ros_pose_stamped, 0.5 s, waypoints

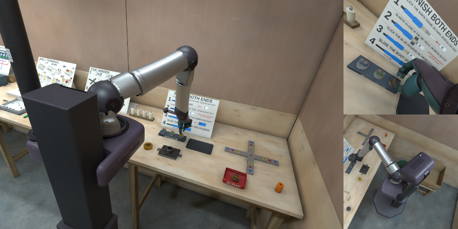R 621 -107 66, 0 0 -100, 100 2 0, 21, tips 15 29 124, 23 65 126, 6 66 125, -10 41 66, -22 39 59. Base. Camera -402 -387 786, 82 28 -50, 36 -93 7
pose: {position: {x: 0.6207, y: -0.1070, z: 0.0663}, orientation: {x: -0.702, y: -0.712, z: 0.000, w: 0.002}}
gripper: {position: 0.0214}
thumb: {thumb_x: 0.0147, thumb_y: 0.0289, thumb_z: 0.1240}
index: {index_x: 0.0234, index_y: 0.0652, index_z: 0.1257}
middle: {middle_x: 0.0064, middle_y: 0.0655, middle_z: 0.1251}
ring: {ring_x: -0.0102, ring_y: 0.0406, ring_z: 0.0656}
little: {little_x: -0.0217, little_y: 0.0393, little_z: 0.0594}
base: {forward: 0.0000, left: 0.0000, turn_left: 0.000}

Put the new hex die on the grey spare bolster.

pose: {position: {x: 0.6206, y: -0.1075, z: 0.0519}, orientation: {x: -0.702, y: -0.712, z: 0.000, w: 0.002}}
gripper: {position: 0.0218}
thumb: {thumb_x: 0.0148, thumb_y: 0.0286, thumb_z: 0.1241}
index: {index_x: 0.0235, index_y: 0.0651, index_z: 0.1257}
middle: {middle_x: 0.0063, middle_y: 0.0654, middle_z: 0.1252}
ring: {ring_x: -0.0102, ring_y: 0.0406, ring_z: 0.0657}
little: {little_x: -0.0215, little_y: 0.0393, little_z: 0.0595}
base: {forward: 0.0000, left: 0.0001, turn_left: 0.000}
